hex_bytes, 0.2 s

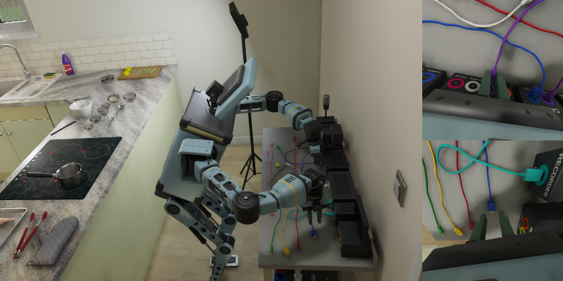R 291 1165 1122, 0 99 -13, 100 1 8, 27. L 405 1189 1567, 10 100 -1, 14 0 99, 11. Base. Camera 1239, -7 53 84, 99 13 0

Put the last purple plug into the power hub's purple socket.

800800800800800800C1A7F7800807800800800FF2800800800
